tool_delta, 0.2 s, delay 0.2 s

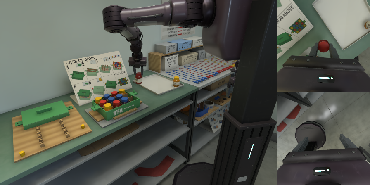R 636 544 1051, 0 100 0, 99 0 15, 110. L -15 395 1125, 3 94 34, 99 0 -10, 37. Base. Camera 1349, -2 43 90, 100 4 0

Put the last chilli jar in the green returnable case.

R500500500 L421469455500500500490 B500500500
